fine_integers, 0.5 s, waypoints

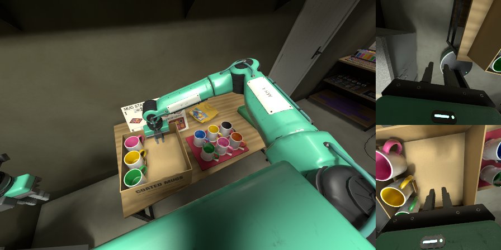R 534 -35 250, 0 0 -100, -2 -100 0, 17. L 408 405 310, 0 0 -100, 1 -100 0, 26. Base. Head -22 48. Camera 129 -27 797, 62 -25 -74, -37 -93 0
53435,-3478,24954,31402,-377,9,1736,40771,40549,31040,31389,162,-63,2563,0,0,0,-3833,8377

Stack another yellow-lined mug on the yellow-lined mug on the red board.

51905,8720,24700,31425,-865,-23,1736,40754,40517,31070,31387,158,-61,2563,0,12,1,-3833,8377
